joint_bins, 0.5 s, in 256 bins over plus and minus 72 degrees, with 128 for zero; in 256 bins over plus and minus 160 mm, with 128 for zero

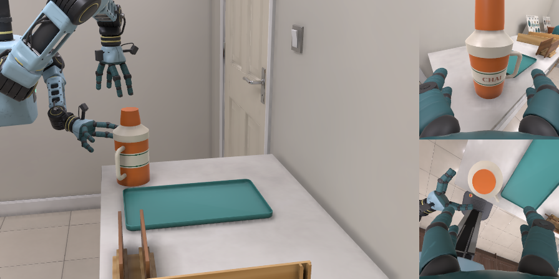R joints 145 29 -119 116 134 -75 140, 356 -73 329, 0 0 -100, 32 -95 0, 112, tips 19 -66 131, 19 66 131, -19 66 131, -19 -66 131. L joints 67 61 -129 136 -66 -44 -154, 341 37 131, 63 -75 -21, -77 -64 0, 112, tips 18 76 125, 19 -75 125, -19 -76 126, -19 76 125. Torso joints 702. Base. Camera 72 -1599 663, 35 88 -31, 93 -37 0

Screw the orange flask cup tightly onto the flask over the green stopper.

128 128 128 128 128 128 128 255 128 128 128 128 128 128 128 128 128 128 128 128 127 129 128 128 127 129 128 255 128 128 128 128 128 128 128 128 128 128 128 128 128 128 128 128
